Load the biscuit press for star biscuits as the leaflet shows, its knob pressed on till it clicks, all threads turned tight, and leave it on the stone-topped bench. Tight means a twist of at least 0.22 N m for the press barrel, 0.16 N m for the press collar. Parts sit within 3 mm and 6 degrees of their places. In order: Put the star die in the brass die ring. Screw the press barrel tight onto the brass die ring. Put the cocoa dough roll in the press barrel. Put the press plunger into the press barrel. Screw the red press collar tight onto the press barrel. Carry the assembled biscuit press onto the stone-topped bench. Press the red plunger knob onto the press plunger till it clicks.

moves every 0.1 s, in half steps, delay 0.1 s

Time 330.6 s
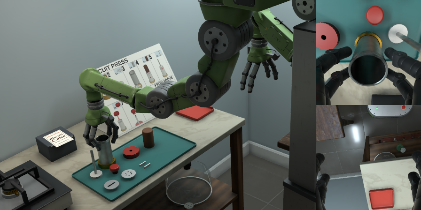C527 R578685635500600500421500438126t518426647i518574647m482574647r482426647e618650576 L426714598500600500429500430044t519529647i518470647m482470647r482530647e490655554

Lt500487495i500518494m500519493r500483494
Lt500477490i500532486m500533485r500468486
L502504499t500474489i500535484m500535483r500465484
L502512499t499480493i500527489m500528489r500473489
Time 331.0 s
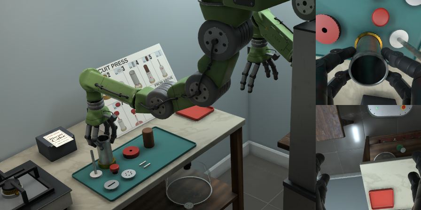C527 R578685635500600500421500438126t518426647i518574647m482574647r482426647e618650576 L426714598500600500437500422035t519525646i518475646m482475646r482525646e490655554

L502522499t499479492i500529488m500529488r500471488
L502532499t499477491i500533486m500533485r500468486
L501536497499512498500t499474489i500537483m500537482r500464483
L501536497499532498500t499473488i500538482m500538481r500462481
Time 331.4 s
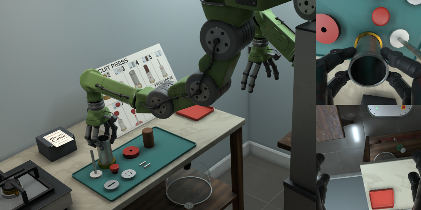C527 R578685635500600500421500438126t518426647i518574647m482574647r482426647e618650576 L426715598499600501437500422034t519525646i518475645m482476646r482524646e489655555

L501534497497560497500
L501534497497588497500
L501534497497604497500
L503534497499610498500
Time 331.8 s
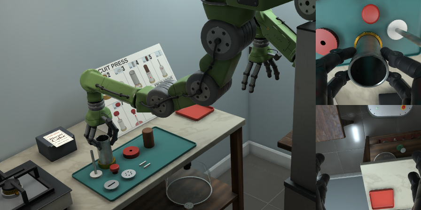C527 R579685635500600500421500438126t518426647i518574647m482574647r482426647e618650576 L426715598499600500412499452033t520524645i518475645m482476645r482524645e489654555

L503534497499612498500e505494496
L501534497497612499500
L501534497497612499500
L501534497497612499500
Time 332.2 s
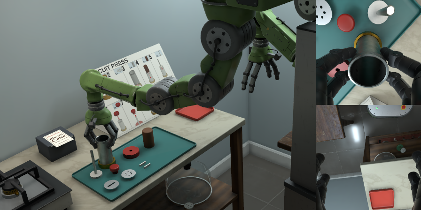C527 R579685635500600500421500438126t518426647i518574647m482574647r482426647e618650576 L426715598499600501404499527033t520524645i518475645m482476645r482524645e489652555

L501532497497612499500
L501532497497610499500
L501532497499610498500
L501532497499612498500
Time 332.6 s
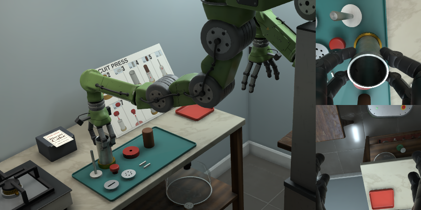C527 R579685635500600500421500438126t518426647i518574647m482574647r482426647e618650576 L426715598499600500450499587033t520523645i518475645m482476645r482523645e489650555

L503532497499612498500
L504532494497614497500
L506532494497602497500
L506532494499580496500
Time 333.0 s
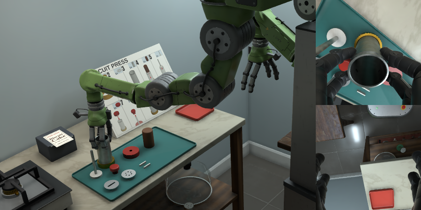C527 R578685635500600500421500438126t518426647i518574647m482574647r482426647e618650576 L425715599499600500525500597033t520524645i518475645m482476645r482524645e489648555

L506532494499552496500
L506532494499526496500
hold
hold
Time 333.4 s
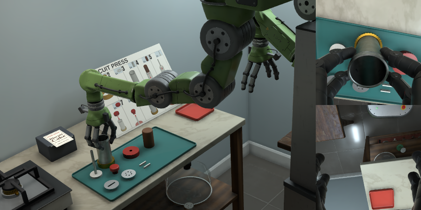C527 R578685635500600500421500438126t518426647i518574647m482574647r482426647e618650576 L425715599499600501560500580033t520524645i518475645m482476645r482524645e489646555

L506512494t499480492i500530488m500530488r500471488
L506494494t500493498i500511497m500511497r500489497
L502492495499504498500t500501500i500500501m500500501r500500501
Li500499500m500499500r500501500
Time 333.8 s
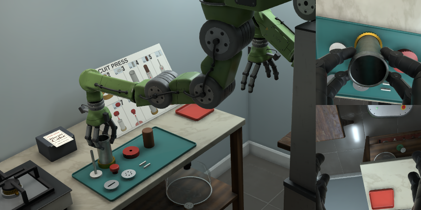C527 R578685635500600500421500438126t518426647i518574647m482574647r482426647e618650576 L426715598500600500561500579034t520525645i518475645m482476645r482524645e489646555

Lt500501500i500499500m500499500
L505496496500494500500t500501499i500498499m500499499r500501499
L504496499500466500500t499505500i500495500m500494500r500505500
L502498499500436500500t498498500i500505499m500505499r500495499
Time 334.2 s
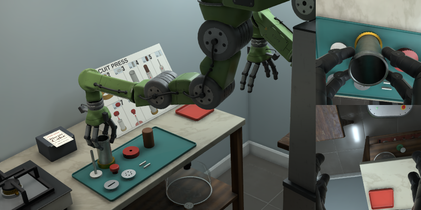C527 R578685635500600500421500438126t518426647i518574647m482574647r482426647e618650576 L426714598500600500560500580039t520527645i518472646m482473646r482527646e490646554

L502500499500420500500t498485497i500523494m500523494r500478494
L502500499500422500500t499473491i500538485m500538485r500463485
L502498499498450501500t500472489i500540482m500539482r500461482
hold
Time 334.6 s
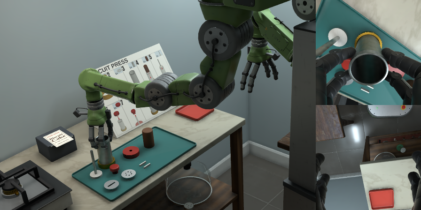C527 R578685635500600500421500438126t518426647i518574647m482574647r482426647e618650576 L426714598500600500515500599036t519526645i518474645m482476645r482525645e490648554

Lt499475490i500535485m500533485r500465484
L504500499500500500500t499482494i500527490m500525491r500473490
L502508499
L502518499m500525490
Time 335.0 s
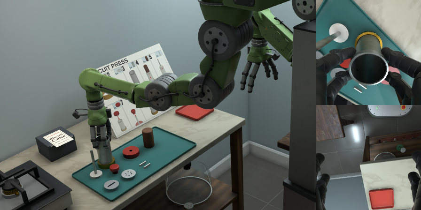C527 R578685635500600500421500438126t518426647i518574647m482574647r482426647e618650576 L426714598500600500506500600035t520525645i518474645m482477645r482524645e490648554

L503528497t499480493i500530489m500528489r500471489
L503536497500506500500t499477491i500534486m500531486r500468486
L503538497499534498500t499475490i500537483m500535483r500464483
L503538497499564496500t499474489i500539482m500537482r500463482
